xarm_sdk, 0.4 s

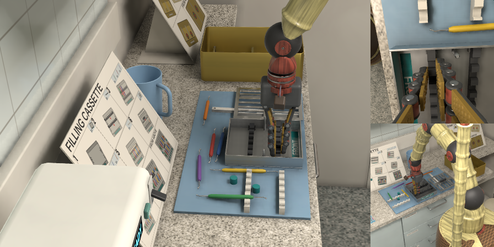R 578 -160 48, 0 0 -100, 97 -26 0, 11. Camera 934 1060 884, -9 -85 -52, -99 13 -4
arm.set_servo_cartesian([577.5, -160.0, 47.5, -180.0, 0.3, 75.0])
arm.set_gripper_position(73)

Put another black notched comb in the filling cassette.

arm.set_servo_cartesian([577.4, -160.4, 39.6, -180.0, 0.3, 75.0])
arm.set_gripper_position(42)
